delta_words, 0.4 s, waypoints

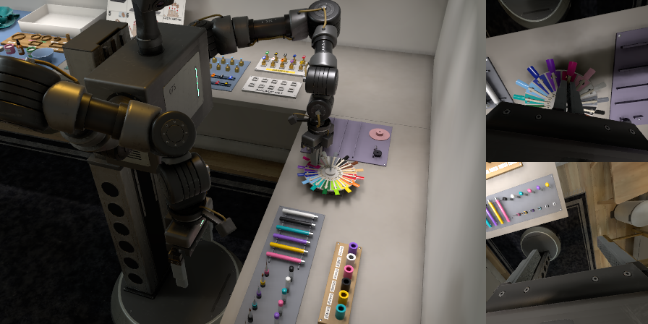R -119 738 612, 0 100 0, -34 0 -94, 110. L 197 961 1176, -1 100 0, 66 0 76, 4. Base. Camera 1023, -2 63 77, 100 3 0

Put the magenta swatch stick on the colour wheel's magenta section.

R right 1 away 1 L down 8 close 2 B500500499
